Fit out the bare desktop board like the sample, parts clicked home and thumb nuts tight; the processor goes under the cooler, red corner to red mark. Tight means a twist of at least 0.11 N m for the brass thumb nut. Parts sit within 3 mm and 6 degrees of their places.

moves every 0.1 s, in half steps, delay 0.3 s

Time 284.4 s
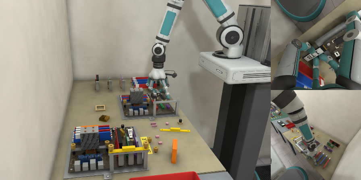C522 R534629568500600497401500484020t500482633i606466635m510514633r489515634l393465634e572472564

hold
R500502502500502500500t500505497i494502504
R500502504500504500500
R500500502
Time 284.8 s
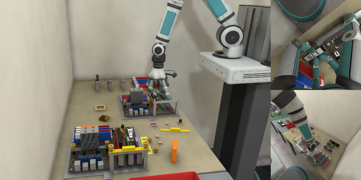C522 R534629568501600498401500484020t500482633i604466637m510514633r489515633l394466636e572472564

R500500502498502502500
R500498502i494503504
R500496502
R502494502i494502504r501496498
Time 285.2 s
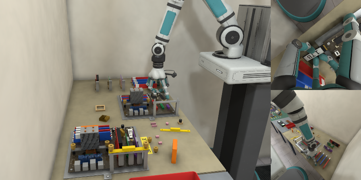C522 R534629568501600498401500486019t500482634i602466637m510514633r490515633l395467637e572472564

R502492502i494502504
R502488502
R502486500
R502484496504504500500
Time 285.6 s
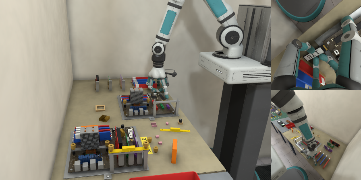C522 R534628568500600497401500486019t500482634i597468641m510514632r490515634l399468639e573471564

R504482490506506502500
R505486478
R507490468
R510492454
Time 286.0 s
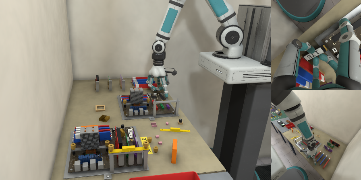C522 R534624567500600500401500489019t500482634i594469643m510514632r489514634l400468640e576469563

R512496444
R512498438
R512500438t500505496i499500500m500497499
R512502446
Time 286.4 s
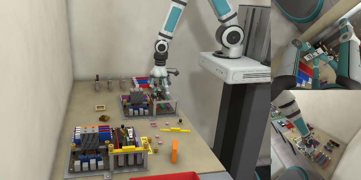C522 R536623557500600500401500489019t500482634i594469643m510514632r489514634l400468640e578468557

R510502458
R507500472
R505500484
hold
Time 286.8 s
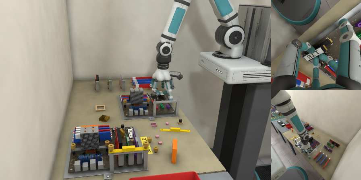C522 R538623545499600500401499489019t500482634i593469643m510514633r489514634l400468640e579468551

hold
hold
hold
hold
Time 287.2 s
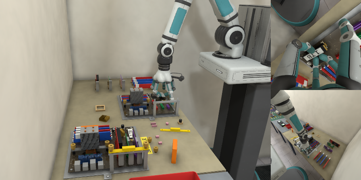C522 R538624542500600500401500489019t500482634i593469643m510514633r489514634l400468640e579468550

R500500502500496498500m501496499
R500502504500492498500
R500504504
R500506502
R502506500
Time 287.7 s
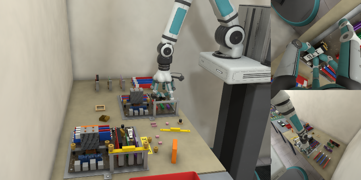C522 R538624543501600500401501487019t500482634i593469643m510514633r490514634l400468640e578468550

R502506502
R502504502
hold
hold
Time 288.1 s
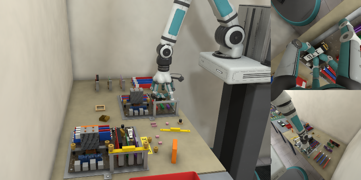C522 R538625543501600500401501486019t500482634i593469643m510514633r490514634l400468640e576469550

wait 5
Rt500503498m500498499r500498499l499499499
Rt500500499m500499500r500499500l499500500
Rt500499500m500501500r500501500
Rt500499500m501501500r499501500
Rt500498500m501502500r499502500
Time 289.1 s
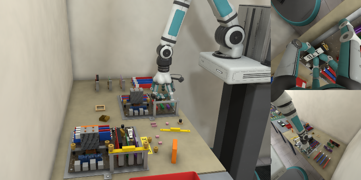C522 R538626543501600500401501486020t500482633i593469643m510514633r490515634l400468640e576469550

Rm502502500r499502500l501500501
Rt500495500i505499498m503504500r497504500l498499499
Rt500497500i511497493l493497494
Ri513496491r498502499l494498495
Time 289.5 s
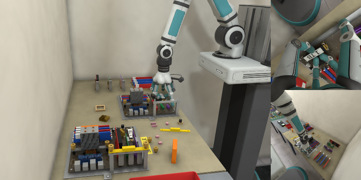C522 R538626543501600500401501486023t500480633i593469643m511516633r489516634l399468639e576469550

Ri512496491m501501499r499500499
R500496502i509497493m500500499l490497491
R500492502i506498495
R502488504l492497493
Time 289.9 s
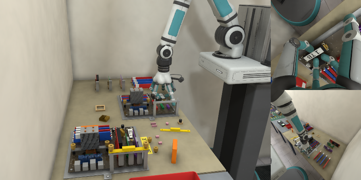C522 R538626543501600500401501486030t500477633i607465634m514519633r486519633l397467637e576469550

R506484510500500502500
R506488510
R502494506
hold
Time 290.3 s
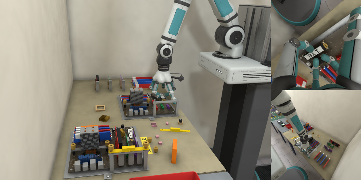C522 R538624543500600500401500486030t500477633i612464630m514519633r486519633l389464631e579468550

hold
hold
hold
Rt500504500m498497500r502497500
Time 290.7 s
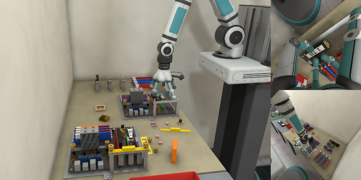C522 R538623544500600500401500486030t500477633i612464630m514519633r486519633l387463630e579467551

R502498502t500506500m497496500r503496500
Rm497496500r503496500
Rt500505500m497496500r503496500
Rt500505500m497496500r503496500
Rt500505500m497496500r503496500
Rt500506500m497496500r503496500
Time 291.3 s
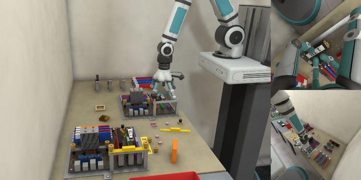C522 R538623544500600500401500486020t500483633i612464630m511515633r489515633l387463629e579467551

Rt500506500m497496500r503496500
Rt500506500m497496500r503496500
Rt500505499m497495499r504495499
R502502502m496495500r504495500
